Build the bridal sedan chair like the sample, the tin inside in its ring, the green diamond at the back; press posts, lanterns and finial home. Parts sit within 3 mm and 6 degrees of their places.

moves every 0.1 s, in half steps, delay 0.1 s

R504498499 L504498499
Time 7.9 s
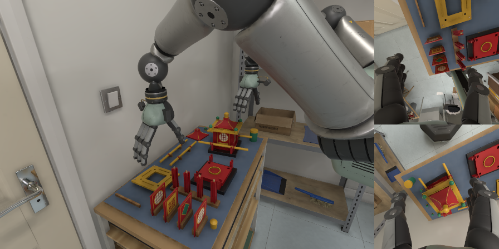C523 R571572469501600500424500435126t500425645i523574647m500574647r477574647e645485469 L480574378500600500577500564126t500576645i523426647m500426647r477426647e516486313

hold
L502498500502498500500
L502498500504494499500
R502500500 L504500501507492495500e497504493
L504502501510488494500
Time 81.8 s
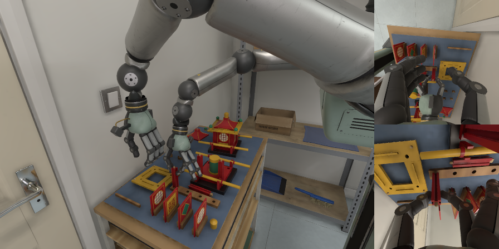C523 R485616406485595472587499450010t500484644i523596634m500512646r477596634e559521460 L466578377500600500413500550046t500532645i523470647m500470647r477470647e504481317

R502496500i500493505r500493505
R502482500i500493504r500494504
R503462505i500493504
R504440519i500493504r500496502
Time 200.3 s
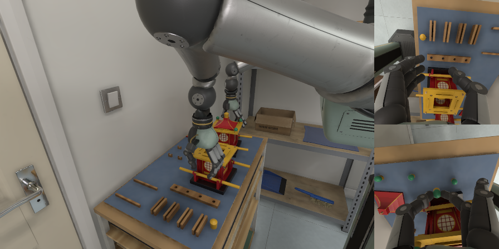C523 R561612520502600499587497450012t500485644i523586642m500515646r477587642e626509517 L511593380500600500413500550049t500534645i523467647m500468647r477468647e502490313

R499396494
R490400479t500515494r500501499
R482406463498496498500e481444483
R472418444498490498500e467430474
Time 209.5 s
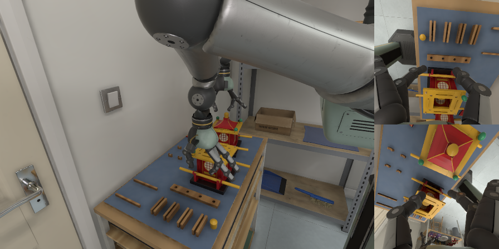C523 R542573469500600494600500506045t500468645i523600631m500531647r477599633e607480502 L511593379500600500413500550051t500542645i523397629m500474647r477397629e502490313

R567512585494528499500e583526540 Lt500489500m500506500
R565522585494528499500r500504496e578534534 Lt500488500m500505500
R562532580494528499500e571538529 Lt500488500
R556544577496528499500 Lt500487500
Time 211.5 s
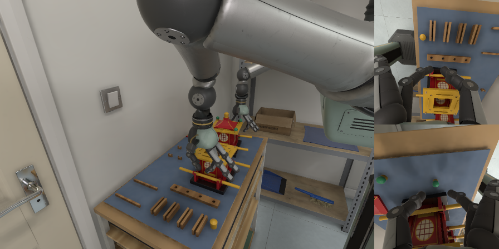C523 R573622512496598482587494451045t500468645i523600631m500531647r477598633e641515519 L511593380500600500413500550014t500517645i523401632m500486646r477399631e502489314

hold
R499496494
Rr500506494
hold
Rr500504496
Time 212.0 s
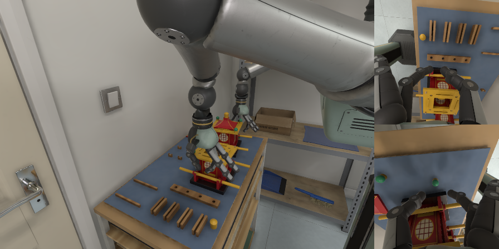C523 R573622512496598482587494451045t500468645i523600631m500531647r477598633e641515519 L511593380500600500413500550014t500517645i523401632m500486646r477399631e502489314

Rr500504496
R500500498t500501500i500502498m500499500
R502510498t500505500m500495500r500504496
R503522497
R501532496t500505500m500495500
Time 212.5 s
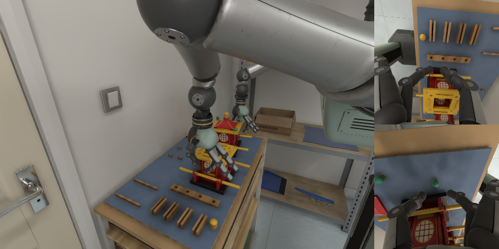C523 R573624512496598482587494451041t500470645i523600632m500528647r477598633e641516519 L511593380500600500413500550014t500517645i523401632m500486646r477399631e502489314

R500538498t500505500m500495500
R502536498502500500500t500505500m500495500
R500526498t500505500m500495500
R500512498t500505500m500495500
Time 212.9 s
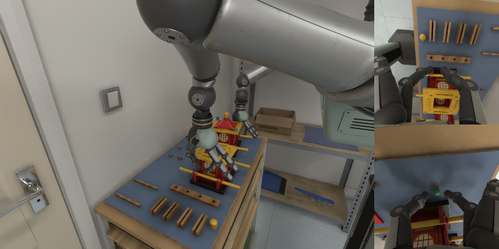C523 R573632511497598483587494451029t500475645i523600632m500522647r477598633e638519519 L511593380500600500413500550014t500517645i523401632m500486646r477399631e502489314

R502504498t500505500m500495500
Rt500505500m500495500
Rt500505500m500495500
Rt500505500m500495500
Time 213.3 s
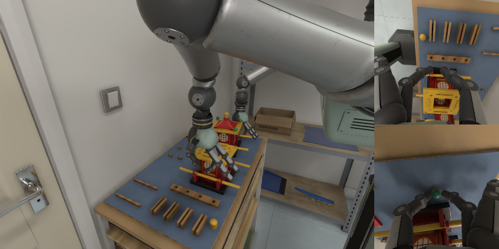C523 R573633511496598483587495451018t500481645i523600632m500517647r477598633e638520519 L511593380500600500413500550014t500517645i523401632m500486646r477399631e502489314

Rt500505500m500495500
Rt500502499m500495498r500504496
Rt500508497i500500499m500486494r500502498
Rt500513494i500497503m500478489r500499501
Rt500515493i500494504m500477489r500496503
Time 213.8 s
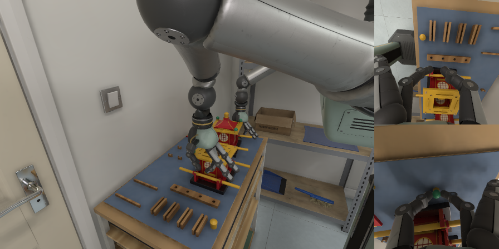C523 R573633511496598483587495451014t500483645i523599632m500514647r477598634e638520519 L511593380500600500413500550014t500517645i523401632m500486646r477399631e502489314

Rt500516493i500494504m500477489r500495504
Ri500494504r500495504
R501496496i500493504r500495504 L502498500t500498500r500498498
R501482496i500493504 L499496512t500495500m500504500
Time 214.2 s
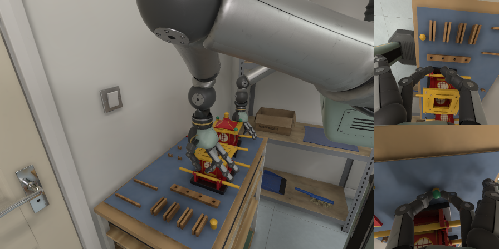C523 R573633511496598483587495451012t500484644i523592637m500514646r477593637e638520519 L511593380500600500413500550014t500517645i523401632m500486646r477399631e502489314

R500464498i500493504 L495492530t500495500
R501440496500498500500i500493504 L491486557500504500500t500495500m500504500r500498498
R499418494500496500500i500493504 L487482581500506500500t500495500m500504500
R498404489500492500500e516460500 L484480597502508500500t500495500m500504500
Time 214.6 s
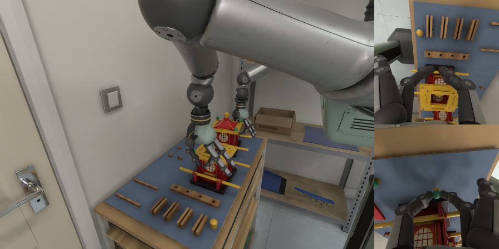C523 R573625511496598483587495451012t500484644i523584642m500514646r477588641e640517519 L510592387500600500414500551006t500512645i523401632m500489646r477400631e501488320

R498396483500486500500e505458495 L484482603502510500500t500495500m500504500
R494394474502478500500e499458496 L484488597500508500500t500496500m500504500e511496595
R492396465502472498500 L485496585500506500500t500497499m500503499e513498587
R488400454500468498500e475452494 L489508557t500491496i500499499m500513494r500500499
